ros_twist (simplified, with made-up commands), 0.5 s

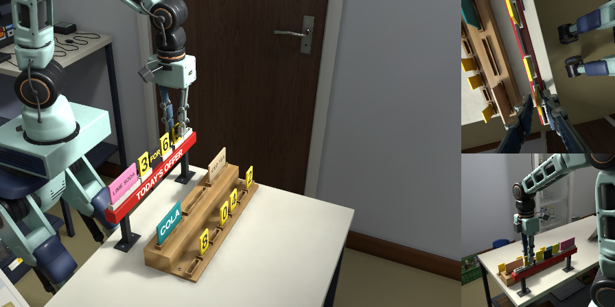R 398 46 182, 0 0 -100, -100 0 0, 22. Camera 933 -853 783, -33 77 -55, 92 40 1

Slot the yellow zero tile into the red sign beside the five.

twist: {linear: {x: 0.038, y: -0.022, z: 0.084}, angular: {x: 0.00, y: 0.00, z: 0.00}}
gripper: {position: 0.030}
